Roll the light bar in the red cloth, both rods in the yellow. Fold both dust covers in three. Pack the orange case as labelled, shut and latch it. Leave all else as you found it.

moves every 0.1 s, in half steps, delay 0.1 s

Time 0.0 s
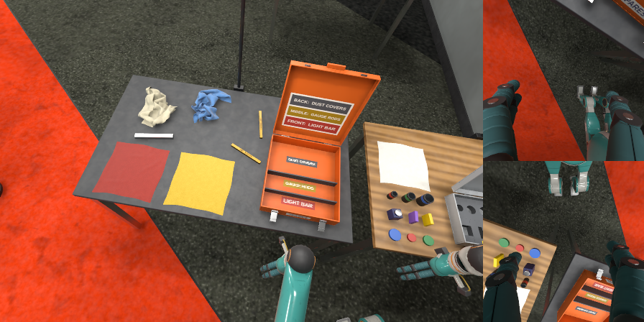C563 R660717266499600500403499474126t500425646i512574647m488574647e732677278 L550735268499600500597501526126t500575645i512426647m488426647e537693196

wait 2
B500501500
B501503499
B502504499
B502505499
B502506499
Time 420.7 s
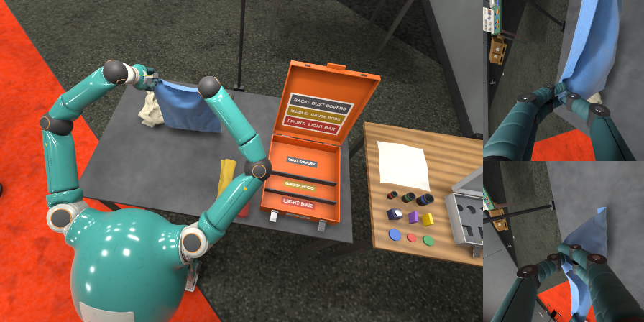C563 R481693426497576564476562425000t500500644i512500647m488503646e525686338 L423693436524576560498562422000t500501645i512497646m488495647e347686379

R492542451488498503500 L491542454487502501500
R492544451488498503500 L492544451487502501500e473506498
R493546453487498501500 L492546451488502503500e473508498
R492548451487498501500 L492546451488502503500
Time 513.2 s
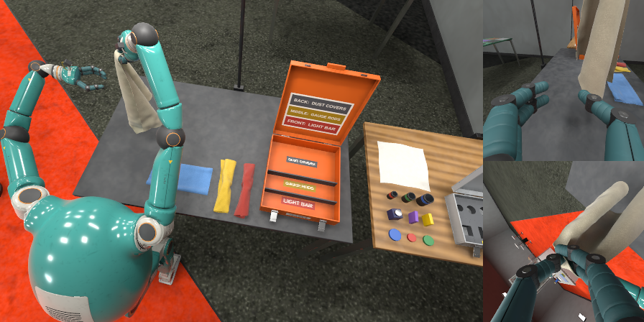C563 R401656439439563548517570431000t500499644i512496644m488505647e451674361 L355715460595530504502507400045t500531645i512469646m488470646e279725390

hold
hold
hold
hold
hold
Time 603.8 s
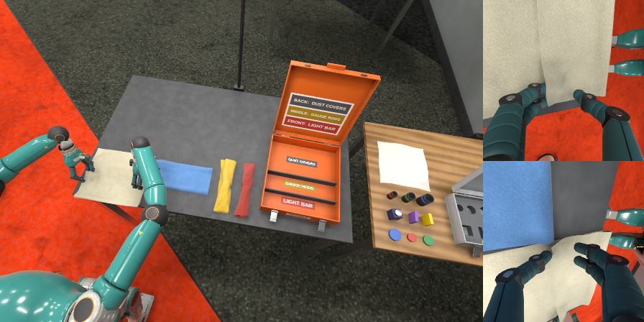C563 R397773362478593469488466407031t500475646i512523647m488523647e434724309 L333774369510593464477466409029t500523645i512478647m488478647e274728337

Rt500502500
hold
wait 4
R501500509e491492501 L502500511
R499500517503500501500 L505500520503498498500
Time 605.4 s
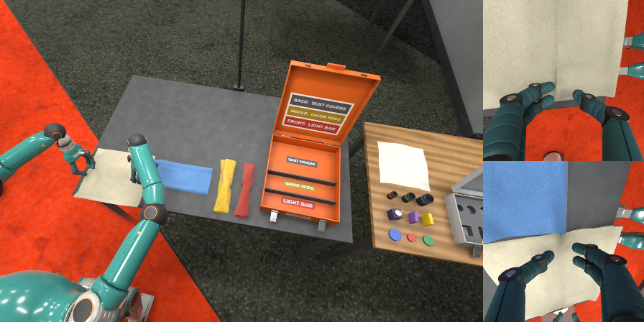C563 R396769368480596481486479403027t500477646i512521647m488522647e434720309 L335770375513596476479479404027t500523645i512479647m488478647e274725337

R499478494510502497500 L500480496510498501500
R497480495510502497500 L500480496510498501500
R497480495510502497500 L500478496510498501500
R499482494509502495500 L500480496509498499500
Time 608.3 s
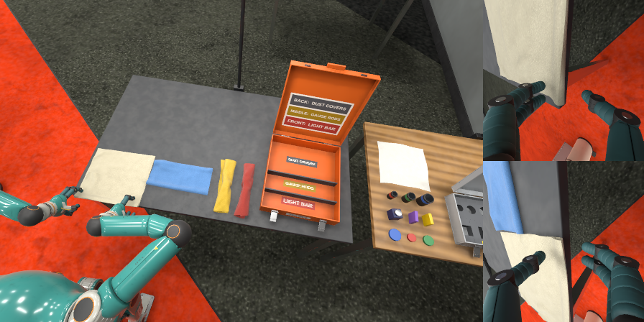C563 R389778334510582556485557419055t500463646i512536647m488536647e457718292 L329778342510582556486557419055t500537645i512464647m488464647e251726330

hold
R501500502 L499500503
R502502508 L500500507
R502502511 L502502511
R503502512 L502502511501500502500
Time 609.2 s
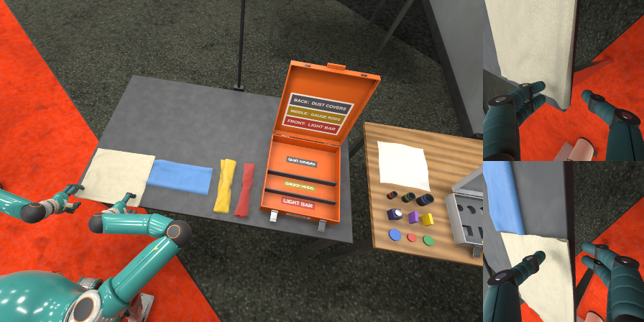C563 R390779337510582556486557419055t500463646i512536647m488536647e457719292 L329778345510582557486557419055t500537645i512464647m488464647e250726330

R503502512 L502502511
R502500511 L502502511
R502500511 L502500511
R502498511 L503498512
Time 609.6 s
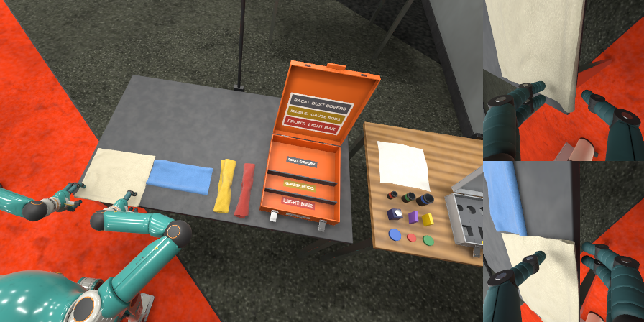C563 R390779339510582556486557419055t500463646i512536647m488536647e457719292 L329779347510582557486557419055t500537645i512464647m488464647e250726330

R502498511 L503496512
R502496511 L502496511
R502494508 L501494506
R501490506 L499492503
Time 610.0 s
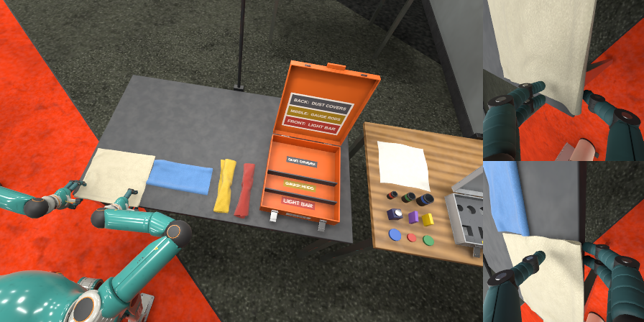C563 R390779341510582556486557419057t500463646i512537647m488538647e457719292 L330778350510582557485557419055t500537645i512464647m488464647e250726330

R500486504i500497500m500497500e503486498 L501490502
R502486503m500496500e501486497 L500488500e497486499
R501486502i500495499m500495499 L500488500
R500486504m500494499 L500488500
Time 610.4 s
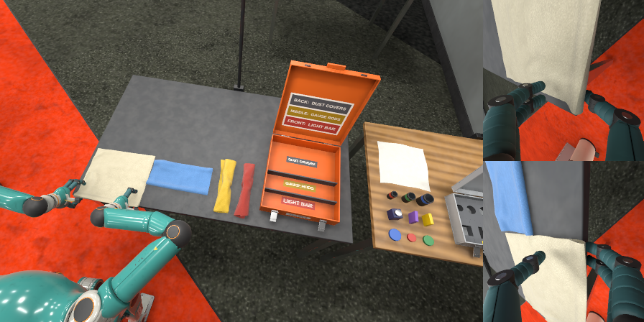C563 R391777342510582556486557419059t500463646i512539647m488540647e457717292 L330776350510582557486557419055t500537645i512464647m488464647e250724330

R500490504i500494499m500493499 L501492502
R500488504m500493499 L501490502
R501488506503500501500i500494500m500492499 L501492502
R501488509i500493500 L500492504
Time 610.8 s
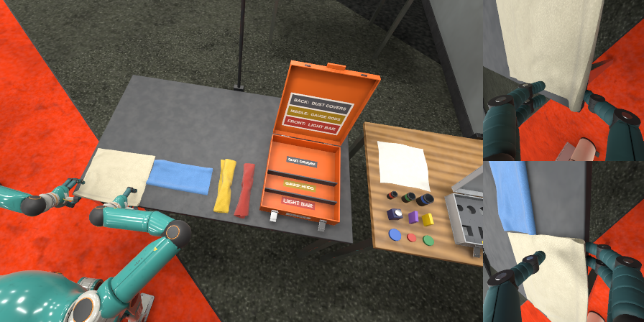C563 R391774342510582556486557419058t500463646i512538647m488539647e457716291 L330774350510582557486558419055t500537645i512464647m488464647e250722330

R502488511m500492499 L500492507
R502490511i500493499m500492499 L500492507
R502490511m500491499 L501496506
R500502500500500500500m500490499 L500504500
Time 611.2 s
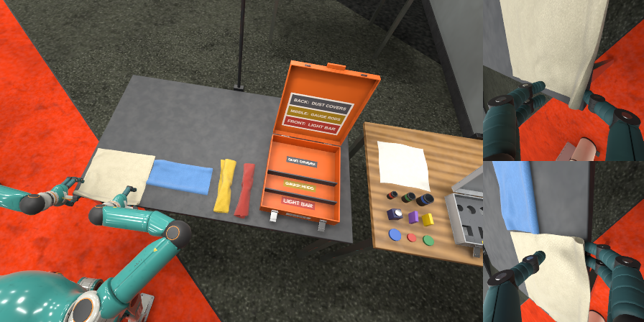C563 R391773342510583556486556419058t500463646i512539647m488539646e457715291 L330772351510582557485558420055t500537645i512464647m488464647e250722330

Ri500494499m500494500
Ri500502501m500503501
Ri500504501m500505501
hold
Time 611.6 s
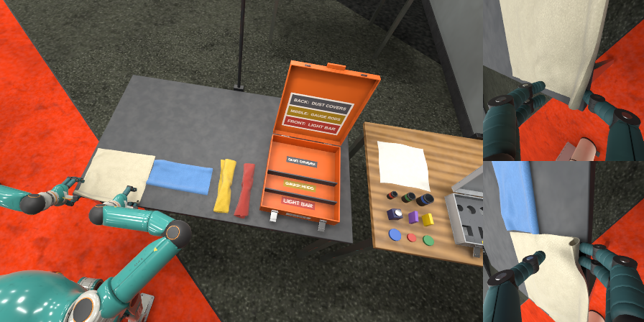C563 R391773342510583555486556419051t500463646i512532646m488531646e457715291 L330773351510582557486558420055t500537645i512464647m488464647e250722330

Rm500503500
hold
Ri500501500
R500500500498500501500t500505500i500495500m500495500 L500500500497500499500t500495500i500505500m500505500
R499502503494500501500 L500502500491500501500
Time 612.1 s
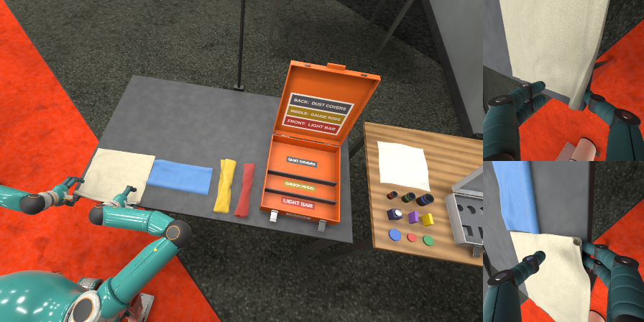C563 R391773342510583555486556418054t500464646i512535647m488535647e457715291 L330773351510582556486557419054t500536645i512465647m488465647e250722330

R499502503488500503500t500505500i500495500 L500506500485500502500t500495500i500505500m500505500
R498504501485500502500t500506500i500495500m500495500 L502506499483502503500t500495500i500505500m500505500
R499504498483500503500t500506500i500495500m500495500 L501506497483502503500t500495500i500505500m500505500
R499504498483500503500t500506500i500495500m500495500 L499504498485500502500t500495500i500505500m500505500
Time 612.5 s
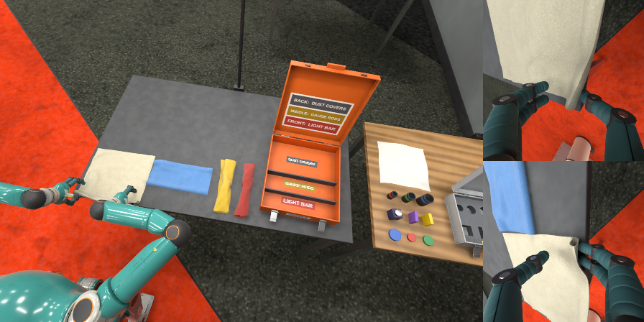C563 R391774342509587548485549414042t500470646i512529647m488530647e457715292 L330774351509587548484548414043t500530645i512471647m488471647e250721330

R501502497483500503500t500506500i500495500m500495500 L499504498485500502500t500495500i500505500m500505500
R499502498483500503500t500506500i500495500m500495500 L500506500483500503500t500495500i500505500m500505500
R499504498483500503500t500506500i500495500m500495500 L502506499483500503500t500495500i500505500m500505500
R499504498483500503500t500506500i500495500m500495500 L501504497483500503500t500495500i500505500m500505500
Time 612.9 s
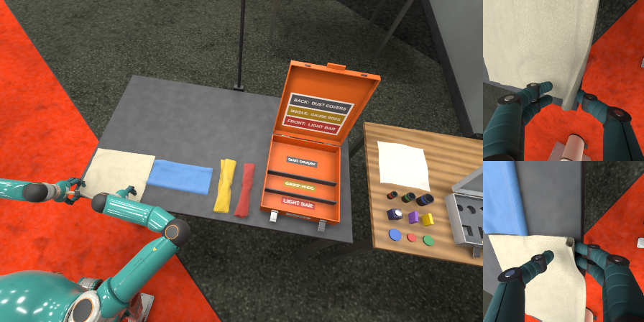C563 R390775342506593537484537409029t500478646i512523647m488524647e456714292 L330775350506593537483537409031t500524645i512476647m488476647e250721330

R501502497485500502500t500506500i500495500m500495500 L499504498485500502500t500495500i500505500m500505500
R501502497485500502500t500506500i500495500m500495500 L499504498485500502500t500495500i500505500m500505500
R499504498483500503500t500506500i500495500m500495500 L501504497483500503500t500495500i500505500m500505500
R499504498483500503500t500506500i500495500m500495500 L501504497483500503500t500495500i500505500m500505500
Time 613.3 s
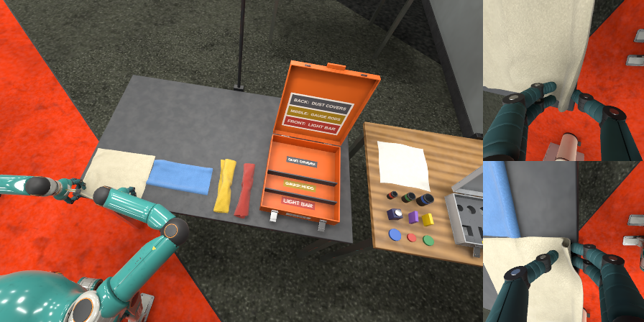C563 R390775341505597526483526405016t500485646i512518647m488518647e455714293 L330776349505597526483526405020t500519645i512482647m488482647e252722331

R500504496483500503500t500506500i500495500m500495500 L499504498485500502500t500495500i500505500m500505500
R500502496484500505500t500506500i500494500m500495500 L498504497485500502500t500495500i500506500m500505500
R500502496488500503500t500506500i500494500m500495500 L500502496487500501500t500495500i500506500m500505500
R500502496t500506500i500494500m500495500 L500502496t500495500i500506500m500505500
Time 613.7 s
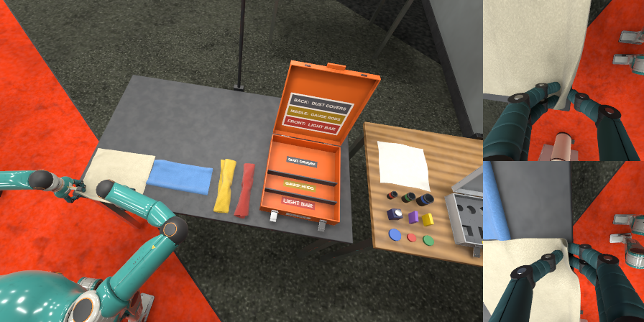C563 R390776340502599514482514403003t500492646i512512647m488513647e454715294 L329777348503599514482514403008t500513645i512488647m488487647e253722331

Rt500506500i500494500m500495500 L499502494498500501500t500495500i500506500m500506500
R498500497t500506499i500493499m500494500 L499502494t500495500i500506500m500506500
Rt500503498i500492498m500493499 L500502496t500494500i500506500m500506500
R499500498i500495498m500492499 Lt500494499i500507499m500507499
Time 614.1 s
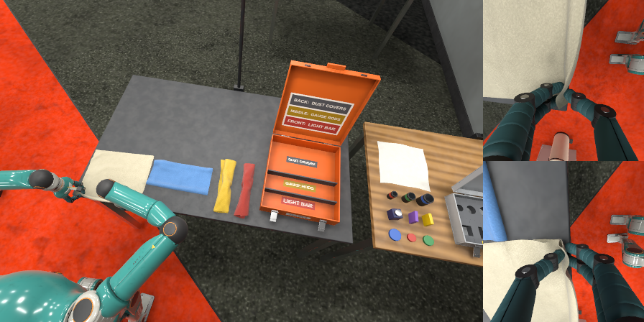C563 R390776339502599512483513402000t500493648i512510648m488510648e454716295 L329777347502599513482513402000t500509646i512494648m488491648e253722331

Ri500496498m500491498 Lt500497499i500504499m500504499
Ri500496498m500494498 Lt500487494i500511495m500512495
Rt500515493i500489495m500490495 Lt500476487i500519490m500520490
Rt500525486i500480491m500482490 Lt500468479i500526485m500526485
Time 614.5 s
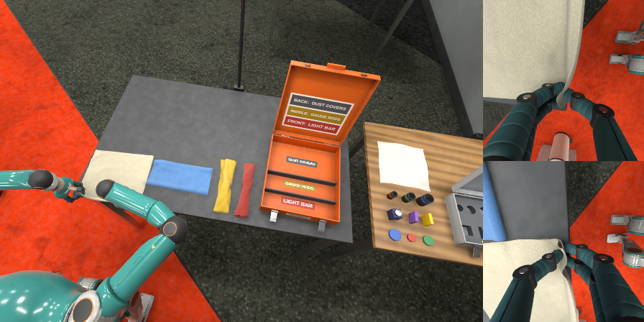C563 R390776339502599512483513402000t500491647i512508648m488507648e454716295 L329777347502599513482513402000t500507646i512495648m488495647e253722331

Rt500533479i500474486m500476486 Lm500523487
hold
Lt500471481i500525486
hold
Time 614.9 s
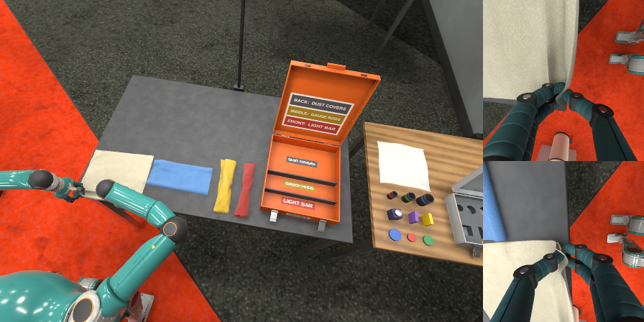C563 R390776339502599512483513402000t500493646i512507647m488507647e454715295 L329777347502599512482513402000t500506646i512495647m488496646e253722331

hold
R501494506499500503500 L499494505498500497500
R501486513500500507500 L500486512499500494500
R501482518500500507500 L500480516499500494500
R503482517500500507500e501486495 L500478516499500494500
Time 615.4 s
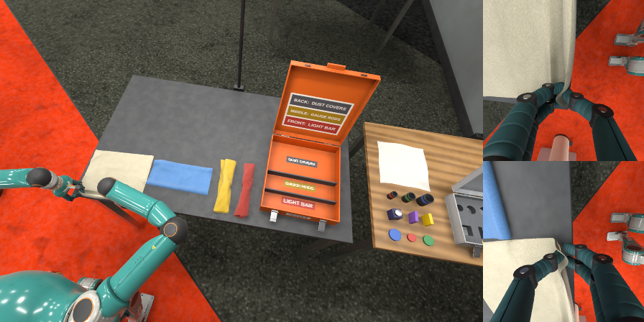C563 R390774341499599512482512402000t500494646i512507647m488507647e454715294 L330774349505599511483512402000t500506646i512495647m488497646e252722331

R502480520e499486498 L501480518498500497500
R502480522497500502500 L503480521495500499500
R503482524496500500500 L505480523
R504480526496500500500 L504480526496500500500
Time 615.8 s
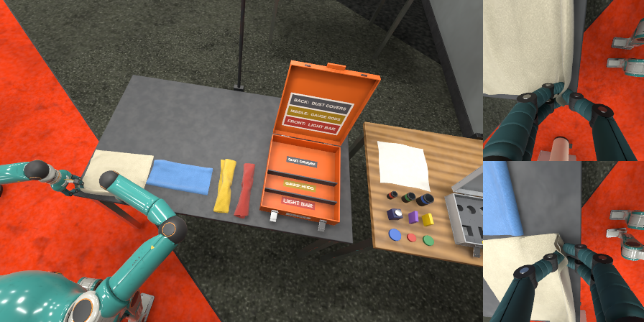C563 R390770345497599511482510402000t500494646i512507647m488507647e454713294 L330770353507599509483510402000t500506646i512496647m488497646e253721331

R504480526496500500500 L504482526496500500500
R505482527497500502500 L505484527496500500500
R505488527497500502500 L505486527497500502500
R506490529496500500500 L506490529497500502500
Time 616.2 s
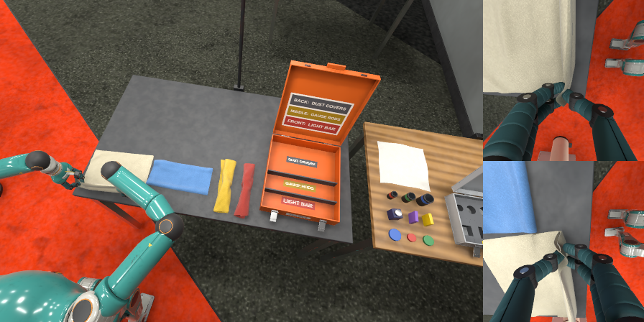C563 R392766351496600508482507402000t500494646i512507647m488507647e451712297 L331767358507600505483506402000t500506646i512496647m488497646e256720332

R507492531496500500500 L505492532496500500500
R505494532496500500500 L505494532496500500500
R504494530496498500500 L505494532496500500500e519492505
R505494532496498500500 L505496532496500500500
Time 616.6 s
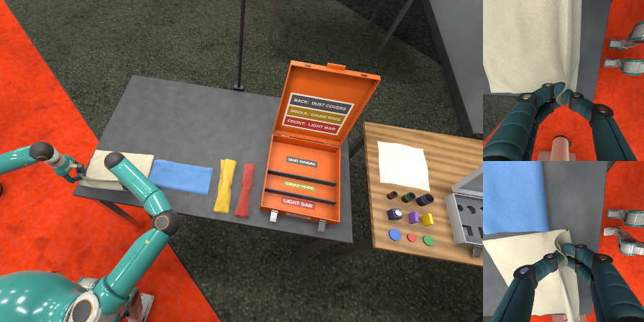C563 R393765358495600504482503402000t500494646i512507647m488507647e447713300 L332765365506600502483503402000t500506646i512496647m488497646e260719334

R506496534497500502500 L505494532496500500500
R506496534497500502500 L505498532497500502500
R506498534 L507498535
R506500536 L507498538
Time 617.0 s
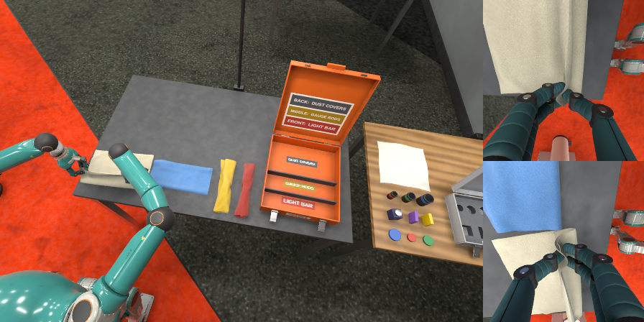C563 R394764365494600501482500402000t500494646i512507647m488507647e442713303 L333764372505600499483499402000t500506646i512496647m488497646e266718335

R507500538 L507500538
R508500540e469496519 L507502538
R506502541500500500500e467496515 L508502540
R506502541 L506502541500500500500
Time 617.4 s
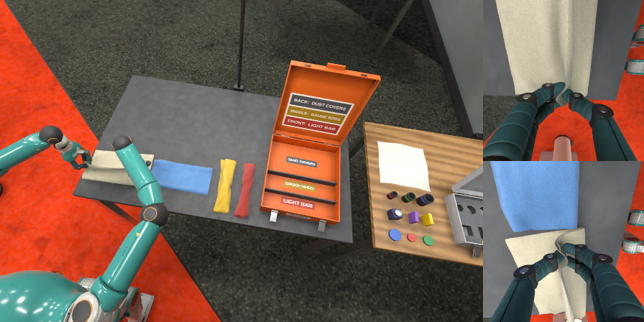C563 R396764374494600501482500402000t500494646i512507647m488507647e434713308 L335764381505600499483499402000t500506646i512496647m488497646e274718336

R507504538 L505504539
R507506538 L507506538
R507510538 L507510535502500499500
R507514535504500500500 L507514535504500500500
